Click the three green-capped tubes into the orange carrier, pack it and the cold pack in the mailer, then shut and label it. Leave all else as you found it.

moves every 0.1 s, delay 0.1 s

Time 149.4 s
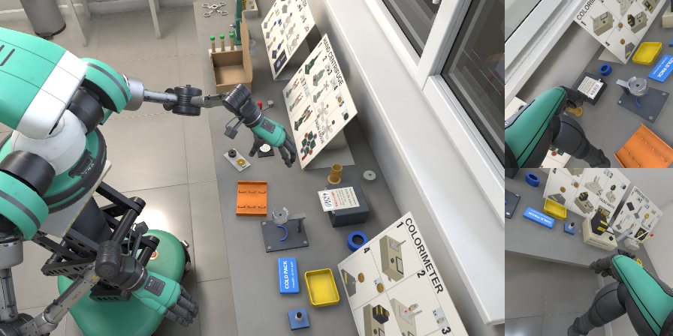C551 R451748348500600501595500470096t515488623i521606624m504606625r487607622l472604602e362745324 L513737452499600500405499530096t515512623i521394624m504394625r488393622l472396602e445736512

hold
B500500504
B500499516
B501498531
B501498545
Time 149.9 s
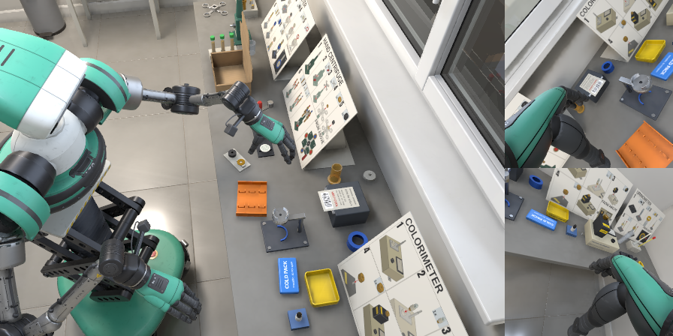C551 R454748350500600501596500473096t515488623i521606624m504606625r487607622l472604602e364745324 L512737457499600501404499527096t515512623i521394624m504394625r488393622l472396602e443736514

B502498557
L500500501 B502497566
B502497570
B501497570
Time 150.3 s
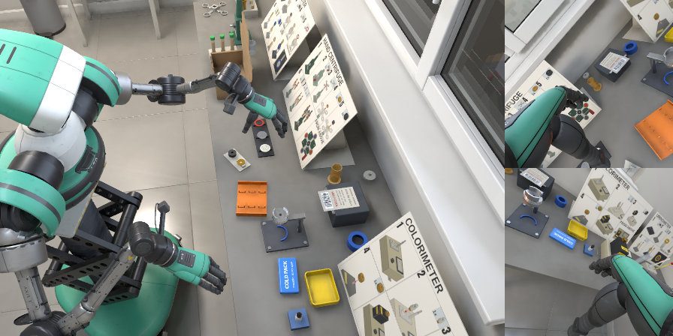C551 R468748368500600501600500490096t515488623i521606624m504606625r487607622l472604602e383745325 L507737483499600500400499509096t515512623i521394624m504394625r488393622l472396602e430736525

R499499500 B501497568
B502497562
B502497552
B501498539
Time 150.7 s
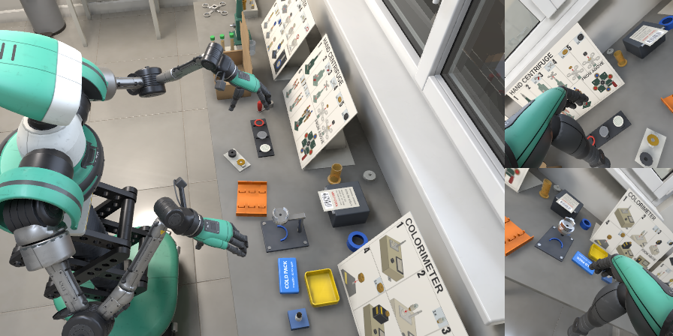C551 R480748389500600501599500510096t515488623i521606624m504606625r487607622l472604602e406745331 L495737509499600500401499490096t515512623i521394624m504394625r487393622l472396602e410736536

B500499524
B500500510
hold
hold
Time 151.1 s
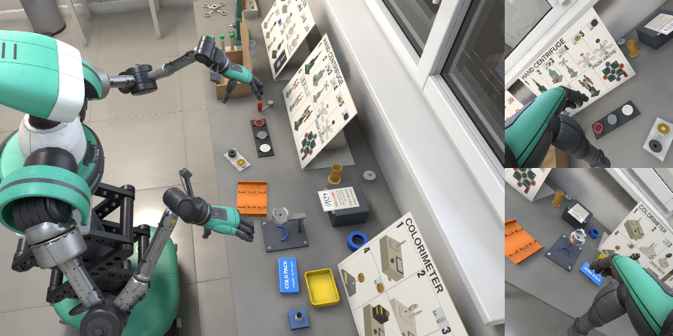C551 R482748396500600501599500516096t515488623i521606624m504606625r487607622l472604602e414745334 L490737517499600500401499483096t515512623i521394624m504394625r488393622l472396602e402736540

hold
hold
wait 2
Lt500504499i500495498m500498499
Lt497512494i500491495m500491495r500495497l500498499
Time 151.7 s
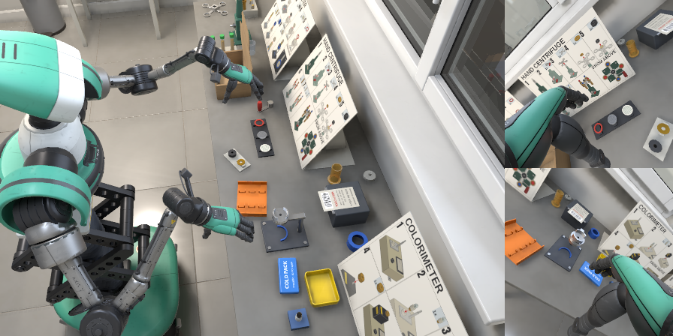C551 R482748396500600501599500516096t515488623i521606624m504606625r487607622l472604602e414745334 L490737517499600500401499483096t515512623i521394624m504394625r488393622l472396602e402736540

Lt501519489i500480487m500483489r500487492l499491494
Lt501519486i500480485m500482487r500483489l499487490
Lt503513489i500485488r500483487l498483484
Lt499507493i500493492m500491492l498487487
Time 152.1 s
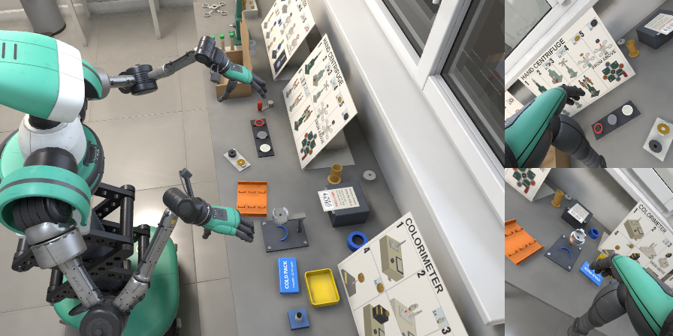C551 R482748396500600501599500516096t515488623i521606624m504606625r487607622l472604602e414745334 L490737517499600500401499484096t515530613i521377614m504379616r487382615l471388597e402736540

Lt497502497i500498497m500495496r500493494
Lt499501499l499496495
hold
Rr500498500
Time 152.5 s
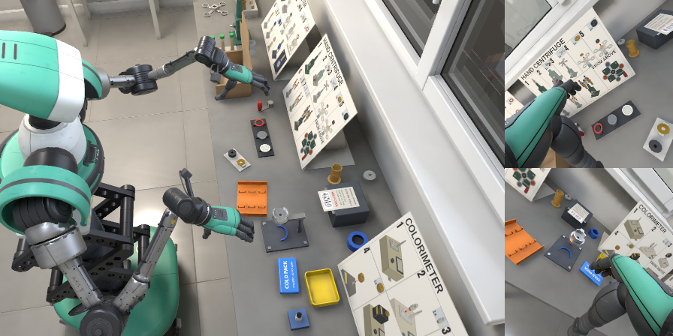C551 R482748396500600501599500516096t515488623i521606624m504606625r487607622l472604602e414745334 L490737517499600500401499484096t515536607i521371607m504370608r487370605l469375584e402736540

Ri501500500m501500500r500475500l501490505
Ri502500500m502500500r501445484l504460505
Ri502500500r502441459l507438483
Rr502462446l506448457
Rr502487462l503475456
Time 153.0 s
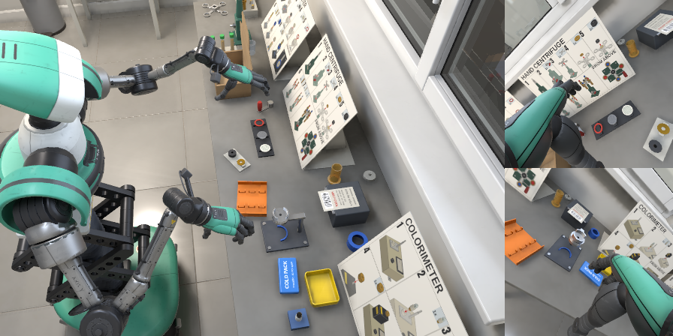C551 R482748396500600501599500516096t515488623i523605624m506606625r488553605l476563607e414745334 L490737517499600500401499483096t515536607i521371607m504370608r487369605l469375584e402736540

Rl500498475
Rr500500496l500501491
R503501499t500503501i501494501m500497500r500500498l500501496 L500500498500501500500t500498502i500502502m500502502r500502502l501501502
R514506497500501500500t500509501i501488501m500491500 L501503492500506500500t500497502i500502501m500501501
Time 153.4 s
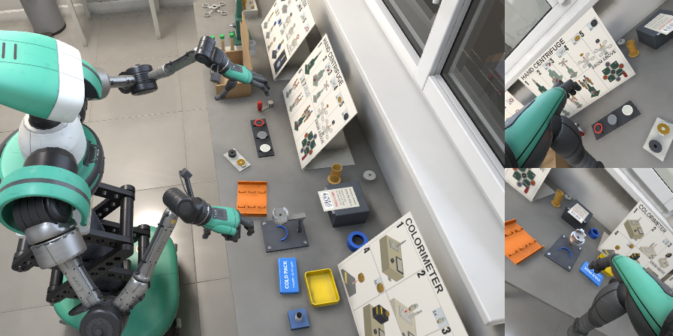C551 R482748396500600501599500516096t515488623i523606624m506606625r490540567l478539562e414745334 L490737517499600500401499484096t515536607i521371607m504370608r487369605l469375584e402736540

R526512494500503500500t500511501i500486501m500488500 L501507485500511500500i500502502m500502502
R538518492500504500500t500512500i500490500m500488500 L502510480500515500500t500497502
R545522490500504500500t500505500i500496500m500495500 L503511476500518499500t500493504i500503502m500503501
R547522489500505499500t500505500i500498500m500495500 L503512475500519499500t500499500i500501500m500501500
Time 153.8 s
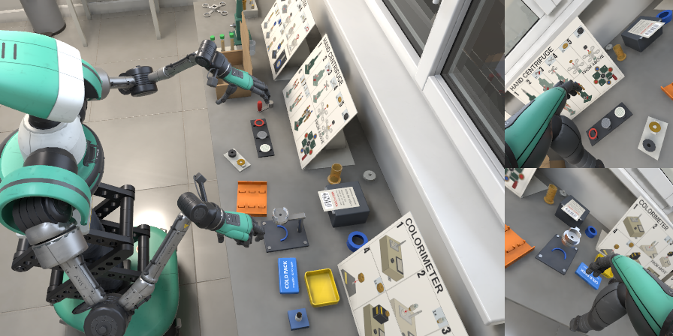C551 R493753394499600501599501513078t515499624i524591626m506594625r490540566l478539560e417745337 L491740511499600500400499498096t515533609i521373609m504372610r487371607l470377586e402738538

R547522490500505499500t500505500i500498500m500498500l501500499 L502512475499519500500t500502499i500499500
R547522490499505499500t500511500i500496500m500496500r500500498l501500498 L502511475499519500500m500499500
R545521490499504499500t500502500i500499500m501499500r500501500l501500500 L503511475500519499500i500499500
R537517492500504499500t500498500i500501500m501499500r500500501 L503511475500519499500
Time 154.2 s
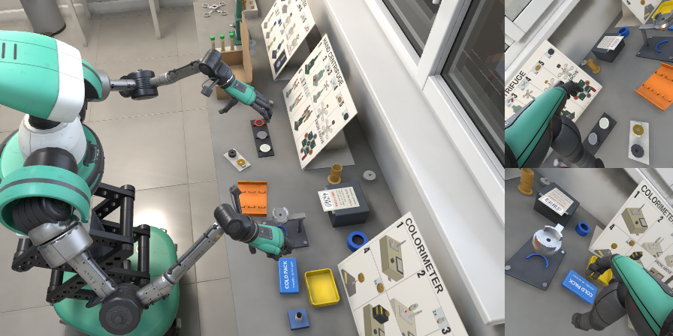C551 R513763390499600500600501506067t515507624i524588626m506590625r490540566l479539559e424745343 L492745500500600500404500527096t515533609i521372609m504373610r487371607l470377586e403740536

R526512494r500500501 L502511475499519500500t500501499
R513506497 L502511475499519500500
L502511474500519499500
L502511474500519499500
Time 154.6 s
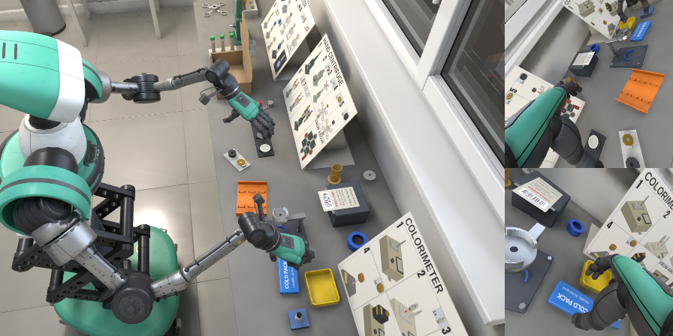C551 R525769387499600500600501502069t515505624i524588626m507589625r490540566l479539560e429744348 L494750489500600499415500553096t515534609i521373609m504372610r487371607l470377586e406741532

L502511475499519500500
L503511475499519500500
L503511475500518499500
L502511475500518499500
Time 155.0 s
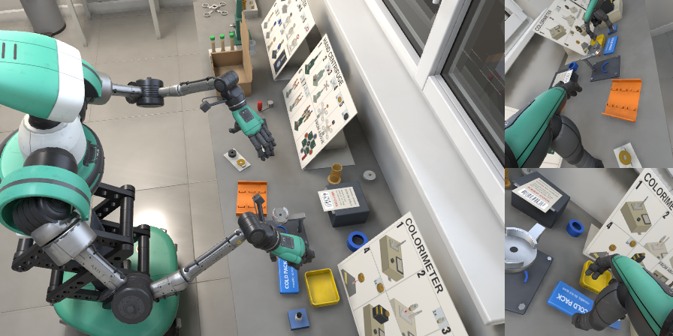C551 R525769387500600500600500502069t515505624i524588626m507589625r490540566l479539560e429744348 L495755478500600499434501576096t515534608i521373609m504372610r487371607l470377586e411741527

L502511475500519500500
L502512475500519500500
L502511474499519499500
L502511475499519499500
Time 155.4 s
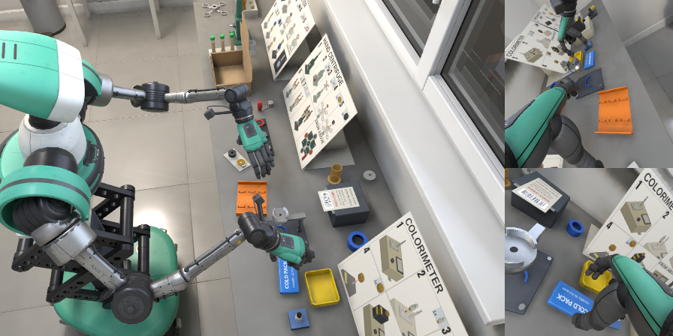C551 R525769387500600500600500502069t515505624i524588626m507589625r490540566l479539560e429744348 L496761467500600499458501591096t515534608i521373609m504372611r487371607l470377586e417740520

L503511475500519500500
L503511475500519500500
L502511476500518499500
L501509480500514499500
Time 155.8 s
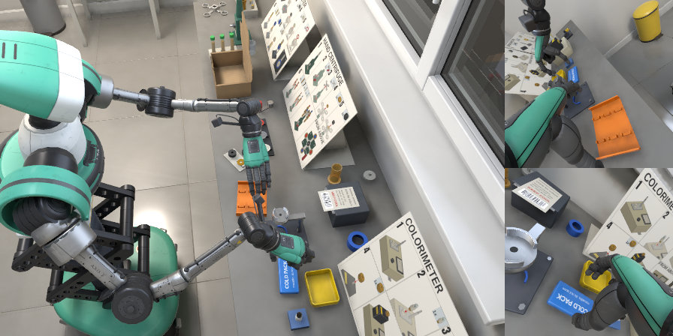C551 R525769387500600500600500502069t515505624i524588626m507589625r490540566l479539560e429744348 L498766456500600498486502599096t515534608i521373609m504372611r487371607l470377586e423737510

L501506486500510500500
L500502493500506500500
L500500498
hold
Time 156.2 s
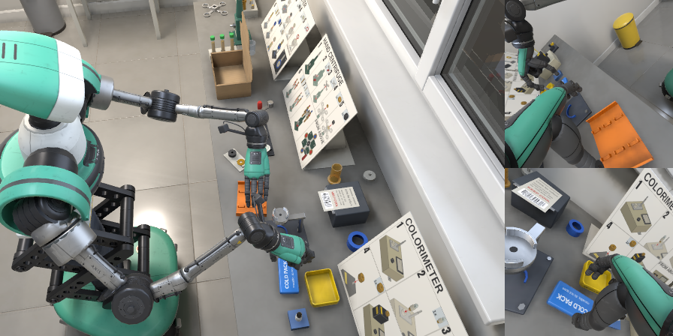C551 R525769387500600500600500502069t515505624i524588626m507589625r490540566l479539560e429744348 L498769450500600498503502600096t515534608i521373609m504372611r487371607l470377586e427734504

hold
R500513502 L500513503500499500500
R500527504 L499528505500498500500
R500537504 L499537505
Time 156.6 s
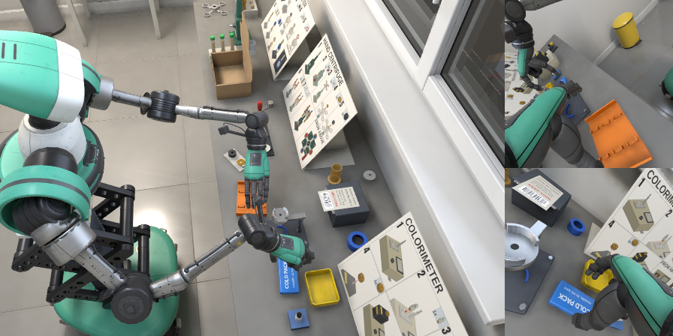C551 R525773388500600500600500502069t515505624i524589626m507589625r490540566l479539560e428745348 L498773451500600498502502600096t515534608i521373609m504372611r487371607l470377586e426735504

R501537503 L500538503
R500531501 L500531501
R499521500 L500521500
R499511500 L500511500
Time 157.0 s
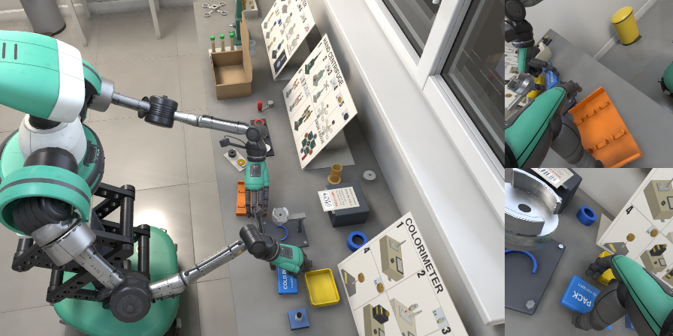C551 R525787389500600500600500502069t515504624i524589626m507589625r490540566l479539560e425749350 L498787452500600498501502600096t515534608i521373609m504372611r487371607l470377586e424739503

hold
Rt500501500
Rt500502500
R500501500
